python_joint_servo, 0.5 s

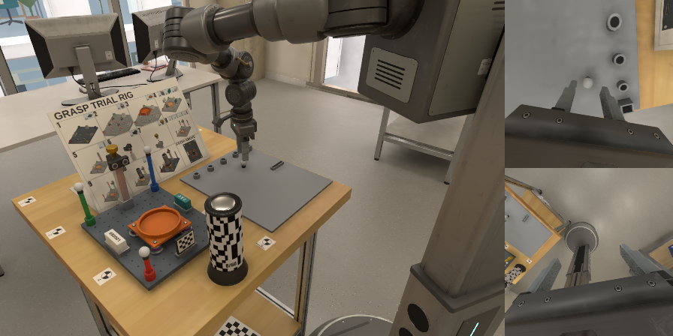R joints 134 35 -89 141 -76 42 -159, 330 -202 489, 0 0 -100, 0 -100 0, 110. L joints 75 39 -109 90 -62 -12 50, 494 310 60, 0 0 -100, 100 -2 0, 44. Torso joints 943. Base. Camera -428 604 601, 80 -28 -53, -34 -94 -1
right.servo_j([2.335, 0.615, -1.555, 2.458, -1.325, 0.739, -2.768])
right.gripper.move(0.110)
left.servo_j([1.315, 0.674, -1.908, 1.579, -1.074, -0.201, 0.868])
left.gripper.move(0.044)
torso.move(0.943)
base.move(0.000, 0.000, 0.000)

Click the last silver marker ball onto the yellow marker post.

left.servo_j([1.299, 0.669, -1.909, 1.564, -1.058, -0.208, 0.857])
